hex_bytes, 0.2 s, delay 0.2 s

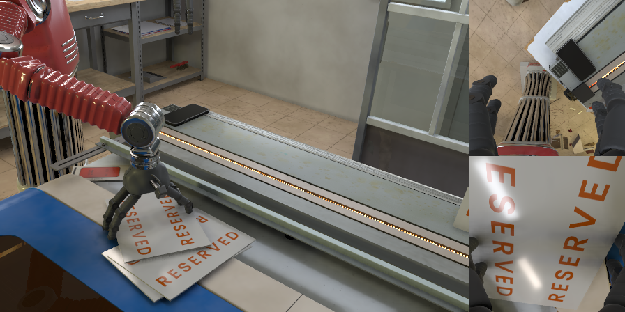R -163 638 888, 0 100 4, -84 2 -54, 126, tips 19 -92 135, 18 90 136, -18 89 137, -18 -90 136. L -142 344 1500, 0 100 0, 13 0 -99, 126, tips 18 74 147, 18 -74 147, -18 -74 147, -18 74 147. Camera 1529, 2 47 88, 100 -4 0

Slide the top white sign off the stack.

7F47E48057F37F86EE0008027E97F580080C7F88008137F88007EE7F0800800800800800800000800800800800800800800800800800800800
